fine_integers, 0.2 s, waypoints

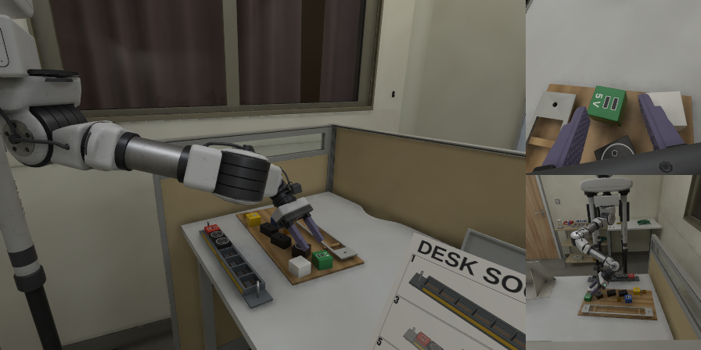R 780 -103 73, 17 -73 -66, -97 -23 0, 54. Base. Camera 326 -648 480, 46 84 -29, 87 -49 -1
77988,-10339,7341,19400,-15345,8787,5396,0,0,0

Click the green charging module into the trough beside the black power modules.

78857,-11330,7413,17763,-16731,8047,5396,3,-1,0
